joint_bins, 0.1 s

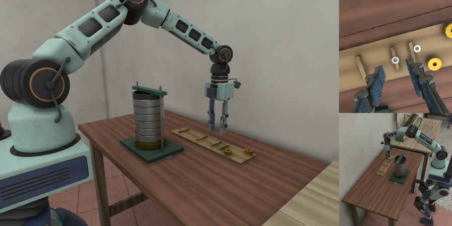R joints -18 51 -37 81 33 59 -25, 610 -50 84, -1 0 -100, -1 -100 0, 42. Torso joints 319. Base. Camera -24 -561 373, 59 76 -27, 79 -62 -2

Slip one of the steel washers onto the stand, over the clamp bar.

128 128 128 128 128 128 128 78 128 128 128 128
